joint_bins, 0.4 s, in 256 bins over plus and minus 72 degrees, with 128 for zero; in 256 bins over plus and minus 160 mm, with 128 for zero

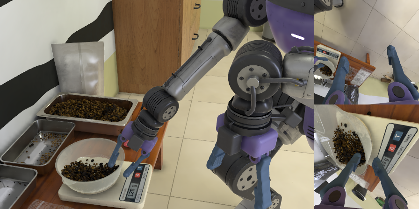R joints 3 -5 10 50 -25 -21 -32, 426 -297 84, 50 -17 -85, -54 70 -46, 32. L joints 17 6 -56 84 18 -89 54, 353 26 258, 0 0 -100, 0 100 0, 100. Torso joints 167. Camera 674 275 636, -46 -73 -51, -84 54 -1

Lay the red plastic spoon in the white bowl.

117 130 120 148 135 117 129 74 128 128 128 128 128 128 128 255 128
